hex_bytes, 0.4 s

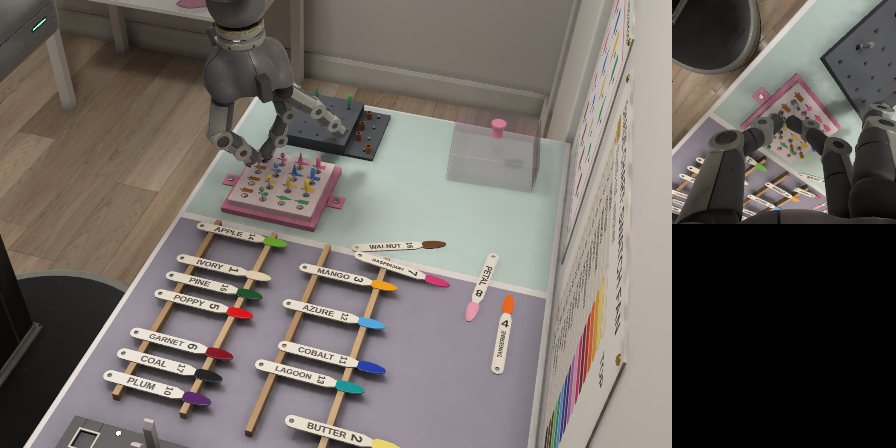R -92 677 883, 7 100 4, 88 -8 48, 3, tips 0 -13 175, 30 113 166, 0 13 178, -30 115 164. Base. Camera 739, 2 68 73, 100 -3 0

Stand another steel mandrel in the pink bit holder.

7F67EE85E800800800FFF800800800800800800800800800800800800800800800
